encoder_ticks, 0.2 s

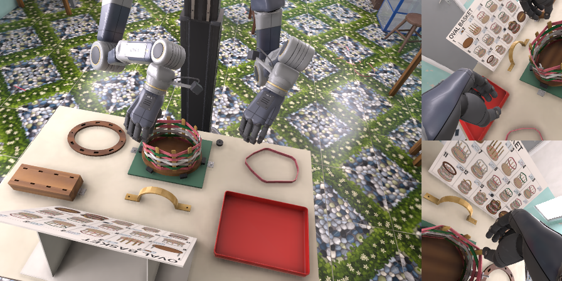R joints 7 34 -58 97 -8 -105 55, 472 -52 174, -4 -17 -99, 98 -21 0, 17, tips 15 31 124, 21 63 126, 4 63 125, -12 64 122, -28 65 110. L joints 49 20 -33 115 37 -100 -28, 434 238 218, 0 0 -100, -86 50 0, 17, tips 15 -31 124, 21 -63 126, 4 -63 125, -13 -64 121, -27 -66 109. Torso joints 660. Base. Camera 977 170 813, -63 -5 -77, -16 98 7
2127,2440,1383,3154,1956,852,2676,17,15,31,124,21,63,126,4,63,125,-12,64,122,-28,65,110,2608,2278,1670,3358,2467,914,1728,17,15,-31,124,21,-63,126,4,-63,125,-13,-64,121,-27,-66,109,660,0,0,2048

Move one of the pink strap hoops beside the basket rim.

2138,2422,1368,3140,1946,879,2685,17,15,30,125,21,63,126,4,63,125,-12,64,122,-27,65,110,2608,2278,1670,3358,2467,914,1728,17,15,-31,125,21,-64,125,4,-63,125,-13,-64,121,-27,-65,109,660,0,0,2048
